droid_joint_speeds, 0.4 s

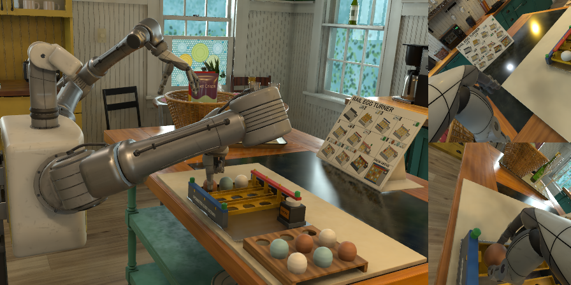R joints 108 54 -97 131 71 -38 52, 519 27 73, 0 0 -100, 49 87 -1, 24, tips 14 22 134, 17 75 136, 7 49 68, -11 47 60. L joints 69 88 -22 117 100 -90 32, 543 361 295, 0 0 -100, -94 34 0, 104, tips 9 10 133, 25 -112 135, 6 -113 135, -11 -113 131. Torso joints 570. Base. Camera -71 -1136 561, 44 86 -27, 89 -44 4

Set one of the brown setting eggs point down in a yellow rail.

[0.00, 0.00, 0.00, 0.00, 0.00, 0.00, 0.00, 0.74, 0.000, -0.024, 0.004, -0.003, 0.024, 0.004, 0.000, 0.000, 0.000, 0.000, 0.000, 0.000, 0.00, 0.00, 0.00, 0.00, 0.00, 0.00, 0.00, 0.00, 0.000, 0.000, 0.000, 0.000, 0.000, 0.000, 0.000, 0.000, 0.000, 0.000, 0.000, 0.000, 0.000, 0.000, 0.000, 0.000]
